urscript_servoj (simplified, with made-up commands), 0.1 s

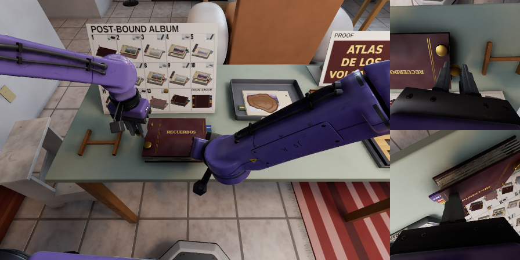R joints 144 7 46 133 46 44 -44, 421 10 63, 59 27 -76, -2 95 32, 0. L joints 152 24 22 115 -24 -61 46, 453 201 80, 0 0 -100, 13 99 0, 23. Torso joints 657. Base. Head 4 53. Camera 123 5 545, 60 4 -80, 7 -100 0
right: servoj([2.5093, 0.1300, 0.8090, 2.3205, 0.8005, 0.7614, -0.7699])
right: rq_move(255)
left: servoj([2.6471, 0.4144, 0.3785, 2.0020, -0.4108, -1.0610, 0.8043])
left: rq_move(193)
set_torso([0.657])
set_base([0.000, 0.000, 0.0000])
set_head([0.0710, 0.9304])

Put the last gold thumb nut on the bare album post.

right: servoj([2.5026, 0.1277, 0.8047, 2.3158, 0.8006, 0.7563, -0.7720])
left: servoj([2.6520, 0.2411, 0.2997, 1.9250, -0.2024, -0.9952, 1.2316])
left: rq_move(219)
set_base([0.000, 0.000, 0.0001])
set_head([0.0715, 0.9291])
